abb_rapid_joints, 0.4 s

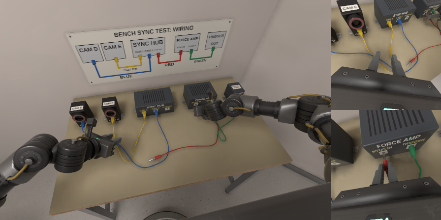R joints 56 45 -88 91 -23 -44 -75, 626 -305 50, 65 0 -76, 0 -100 0, 13. L joints 31 36 -48 126 -57 -55 -91, 480 123 148, 58 -41 -71, -58 -82 0, 32. Torso joints 816. Base. Camera 125 -15 726, 62 -13 -78, -20 -98 0
T_ROB_R: MoveAbsJ [55.8,44.5,-88.4,90.9,-23.3,-44.4,-74.5], vmax, fine, tool0;
T_ROB_R: g_MoveTo 12.5;
T_ROB_L: MoveAbsJ [30.7,36.4,-48.0,125.6,-56.8,-55.3,-90.7], vmax, fine, tool0;
T_ROB_L: g_MoveTo 31.8;
Set_torso [815.7];
Set_base [0.0,0.0,0.0];

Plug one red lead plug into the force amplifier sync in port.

T_ROB_R: MoveAbsJ [56.3,43.4,-88.1,88.3,-23.6,-43.0,-74.9], vmax, fine, tool0;
T_ROB_R: g_MoveTo 0.0;
T_ROB_L: MoveAbsJ [30.7,36.4,-48.0,125.5,-56.7,-55.2,-90.7], vmax, fine, tool0;
